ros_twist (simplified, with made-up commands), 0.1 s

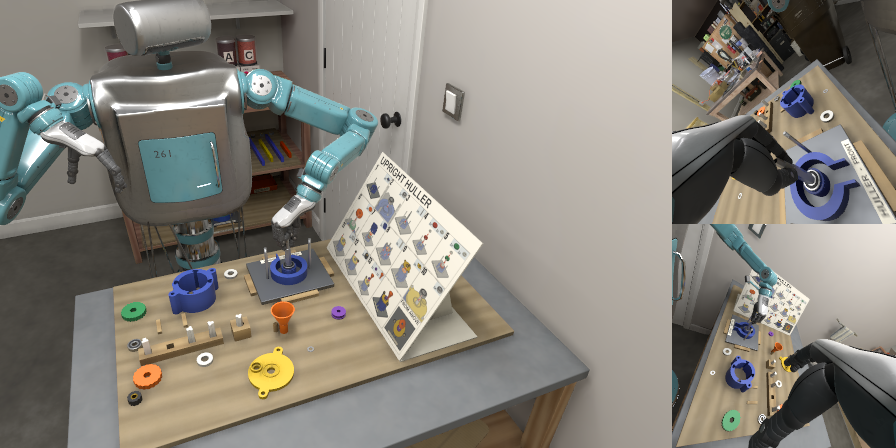R 369 -180 359, 0 0 -100, 50 87 0, 96, tips 15 -12 123, 21 106 124, 4 106 125. L 398 225 125, 2 -2 -100, -40 92 -3, 0, tips 14 -37 123, 16 -56 125, 6 -45 63. Base. Camera 1422 11 881, -79 27 -55, 31 95 1

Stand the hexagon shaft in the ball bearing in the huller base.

right_twist: {linear: {x: 0.000, y: 0.000, z: 0.000}, angular: {x: 0.00, y: 0.00, z: 0.00}}
right_gripper: {position: 0.096}
right_thumb: {thumb_x: 0.000, thumb_y: 0.000, thumb_z: 0.000}
right_index: {index_x: 0.000, index_y: 0.000, index_z: 0.000}
right_middle: {middle_x: 0.000, middle_y: 0.000, middle_z: 0.000}
left_twist: {linear: {x: 0.000, y: 0.004, z: -0.021}, angular: {x: 0.00, y: 0.00, z: 0.00}}
left_gripper: {position: 0.000}
left_thumb: {thumb_x: 0.000, thumb_y: 0.000, thumb_z: 0.000}
left_index: {index_x: 0.000, index_y: 0.000, index_z: 0.000}
left_middle: {middle_x: 0.001, middle_y: 0.002, middle_z: -0.011}
cmd_vel: {linear: {x: 0.000, y: 0.000}, angular: {z: 0.00}}
